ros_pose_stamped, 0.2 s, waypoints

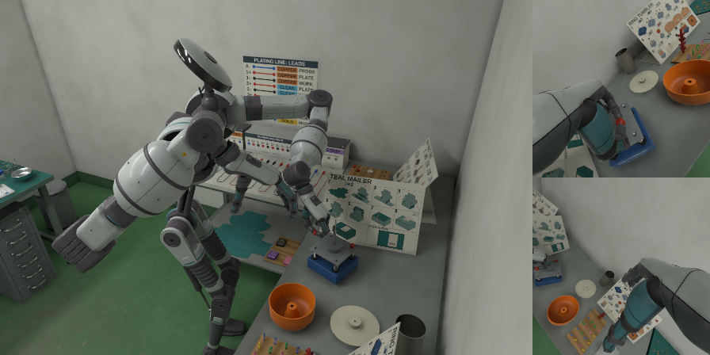R 348 -579 574, 1 0 -100, 100 0 1, 119, tips 21 -14 152, 30 130 154, 6 130 155. L 501 -181 179, 4 -2 -100, -77 64 -5, 4, tips 25 -41 133, 27 -73 135, 9 -56 78. Base. Camera 460 -1360 1127, -11 86 -51, 99 11 -3
right_pose: {position: {x: 0.3484, y: -0.5791, z: 0.5739}, orientation: {x: 0.707, y: 0.708, z: 0.003, w: 0.001}}
right_gripper: {position: 0.1190}
right_thumb: {thumb_x: 0.0213, thumb_y: -0.0136, thumb_z: 0.1519}
right_index: {index_x: 0.0299, index_y: 0.1296, index_z: 0.1536}
right_middle: {middle_x: 0.0058, middle_y: 0.1303, middle_z: 0.1545}
left_pose: {position: {x: 0.5011, y: -0.1808, z: 0.1794}, orientation: {x: -0.423, y: 0.906, z: -0.020, w: 0.013}}
left_gripper: {position: 0.0036}
left_thumb: {thumb_x: 0.0252, thumb_y: -0.0407, thumb_z: 0.1328}
left_index: {index_x: 0.0274, index_y: -0.0731, index_z: 0.1350}
left_middle: {middle_x: 0.0087, middle_y: -0.0562, middle_z: 0.0782}
base: {forward: 0.0000, left: 0.0000, turn_left: 0.000}

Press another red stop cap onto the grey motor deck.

right_pose: {position: {x: 0.3480, y: -0.5792, z: 0.5739}, orientation: {x: 0.707, y: 0.708, z: 0.003, w: 0.001}}
right_thumb: {thumb_x: 0.0212, thumb_y: -0.0135, thumb_z: 0.1519}
right_index: {index_x: 0.0300, index_y: 0.1295, index_z: 0.1536}
right_middle: {middle_x: 0.0057, middle_y: 0.1302, middle_z: 0.1545}
left_pose: {position: {x: 0.5011, y: -0.1810, z: 0.1444}, orientation: {x: -0.421, y: 0.907, z: -0.023, w: 0.011}}
left_gripper: {position: 0.0000}
left_thumb: {thumb_x: 0.0266, thumb_y: -0.0490, thumb_z: 0.1297}
left_index: {index_x: 0.0288, index_y: -0.0645, index_z: 0.1310}
left_middle: {middle_x: 0.0087, middle_y: -0.0562, middle_z: 0.0781}
